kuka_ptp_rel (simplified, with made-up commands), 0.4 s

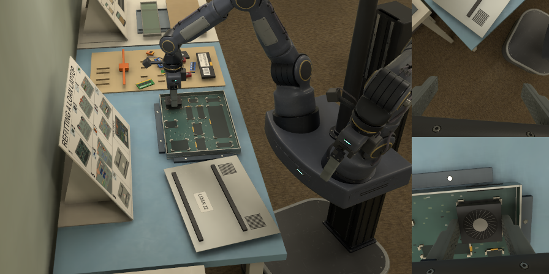R joints -20 32 -61 102 15 50 -23, 409 -400 818, 0 1 -100, -33 -94 -1, 54. L joints -2 1 -27 69 -1 102 -94, 359 411 1114, 11 -27 -96, -92 -39 0, 110. Torso joints 401. Base. Camera 1066 1133 1907, -36 -71 -60, -89 45 1

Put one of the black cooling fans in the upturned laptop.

R: PTP_REL {A1 1.81, A2 0.91, A3 1.35, A4 0.01, A5 0.98, A6 -0.61, A7 -0.91}
R: GRIP(43.9)
